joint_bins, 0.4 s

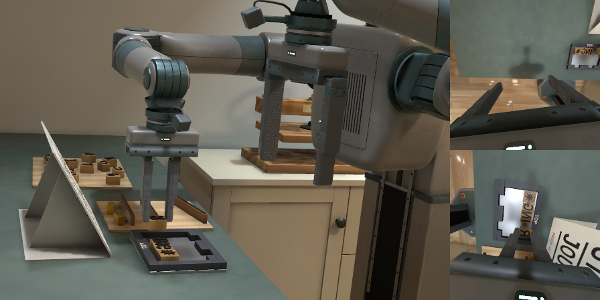R joints 89 12 -93 97 -91 87 5, 562 37 69, -1 -1 -100, 99 -17 0, 33. L joints 111 66 -91 107 -76 105 -137, 528 424 261, 0 0 -100, 0 -100 0, 128. Torso joints 680. Base. Camera 1073 1214 467, -47 -86 -20, -88 46 9

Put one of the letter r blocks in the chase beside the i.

128 128 128 128 127 128 128 54 128 128 128 128 128 128 128 255 128 128 128 128
